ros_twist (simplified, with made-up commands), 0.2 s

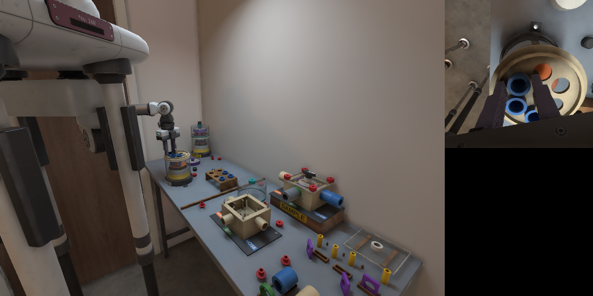R 570 -83 163, 0 0 -100, 87 -49 0, 33. Base. Camera -359 -486 491, 94 13 -31, 13 -99 -2

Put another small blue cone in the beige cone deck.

twist: {linear: {x: -0.001, y: -0.001, z: 0.004}, angular: {x: 0.00, y: 0.00, z: 0.00}}
gripper: {position: 0.043}
cmd_vel: {linear: {x: 0.000, y: 0.000}, angular: {z: 0.00}}
